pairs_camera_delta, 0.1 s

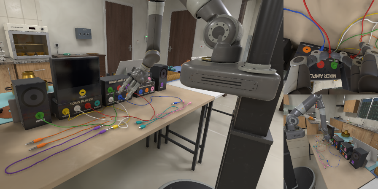R -72 -18 1032, -49 77 41, -40 22 -89, 3, tips 0 -17 159, 30 96 176, 0 9 161, -30 95 176. Base. Camera 437, 4 -95 -32

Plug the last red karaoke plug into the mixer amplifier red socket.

position x=-8 y=+0 z=+6 rotation rx=+0.2 ry=+8.5 rz=+2.9 grip=-3 thumb thumb_x=+0 thumb_y=+22 thumb_z=-17 index index_x=+0 index_y=-2 index_z=+0 middle middle_x=+0 middle_y=-34 middle_z=-29 ring ring_x=+0 ring_y=+1 ring_z=+0 | base forward=+0 left=+0 turn_left=+0.0
